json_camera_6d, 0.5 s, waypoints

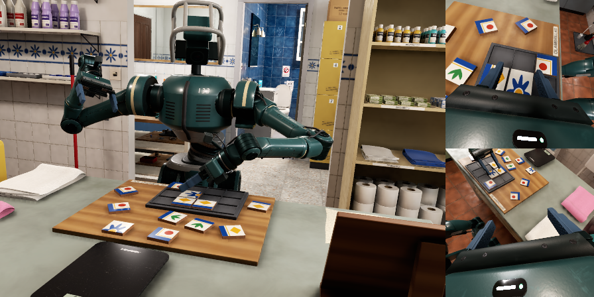R -420 -151 1254, 36 78 -52, -68 -17 -72, 110. L -102 104 1069, -82 52 24, 19 -14 97, 66. Base. Camera 413, 5 -97 -23
{"right": {"position": [-0.420, -0.151, 1.254], "rotation": [0.645, -0.605, -0.468, -0.676, -0.166, -0.718], "gripper": 0.110}, "left": {"position": [-0.102, 0.104, 1.069], "rotation": [-0.541, -0.841, -0.013, 0.193, -0.139, 0.971], "gripper": 0.066}, "base": [0.000, 0.000, 0.000]}

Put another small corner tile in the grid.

{"right": {"position": [-0.421, -0.151, 1.254], "rotation": [0.645, -0.605, -0.468, -0.676, -0.165, -0.718], "gripper": 0.110}, "left": {"position": [-0.256, 0.120, 0.991], "rotation": [-0.517, -0.772, -0.371, -0.326, -0.223, 0.919], "gripper": 0.066}, "base": [0.000, 0.000, 0.000]}
